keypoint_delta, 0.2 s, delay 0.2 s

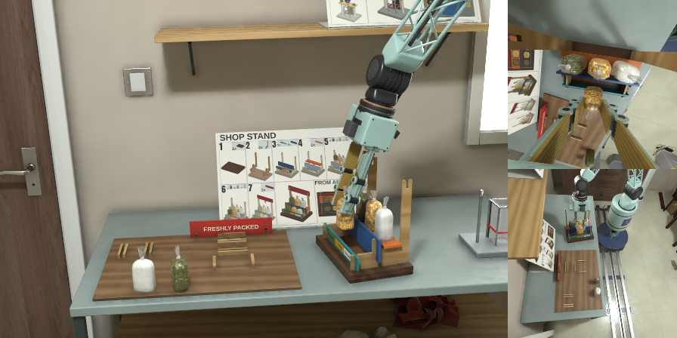R 214 576 1501, -31 95 -3, 25 5 -97, 41. Base. Camera 743, -1 31 95, 100 3 0

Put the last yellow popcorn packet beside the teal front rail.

R514519508505504486503498495 B500500500
